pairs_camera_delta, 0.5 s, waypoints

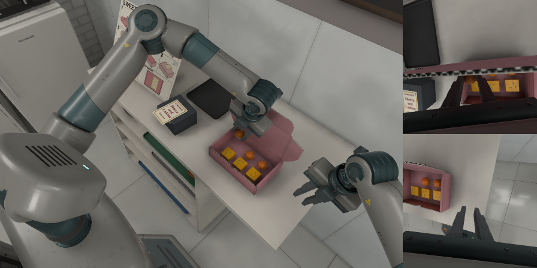R 292 181 744, -18 42 89, 66 72 -21, 22. L 136 -4 894, -6 35 94, 70 69 -21, 34. Camera 819, 0 -59 -80

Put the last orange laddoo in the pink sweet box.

R: position x=+0 y=+0 z=+0 | L: position x=-1 y=+20 z=+27 rotation rx=-0.1 ry=+0.3 rz=-0.1 grip=-3
